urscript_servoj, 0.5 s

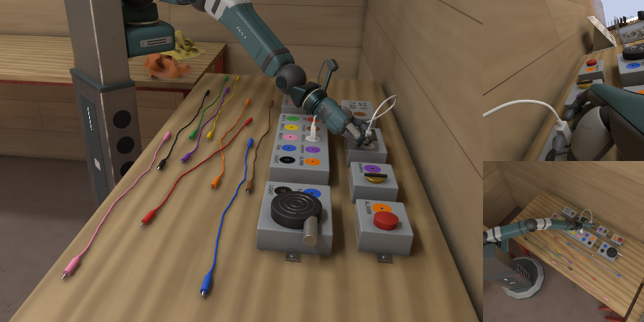R joints 84 80 44 -9 75, 192 -858 68, 65 -59 -48, -70 -71 -7, 15, tips 17 25 106, 17 68 108, 7 43 74. Torso joints 681. Base. Camera -600 -1399 481, 54 70 -46, 79 -61 0
servoj([1.4605, 1.4028, 0.7726, -0.1650, 1.3082])
rq_move(214)
set_thumb([0.017, 0.025, 0.106])
set_index([0.017, 0.068, 0.108])
set_middle([0.007, 0.043, 0.074])
set_torso([0.681])
set_base([0.000, 0.000, 0.0000])

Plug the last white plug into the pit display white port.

servoj([1.4650, 1.3855, 0.7890, -0.2150, 1.2632])
set_index([0.017, 0.069, 0.108])
set_middle([0.007, 0.044, 0.073])
set_base([0.000, 0.000, 0.0001])
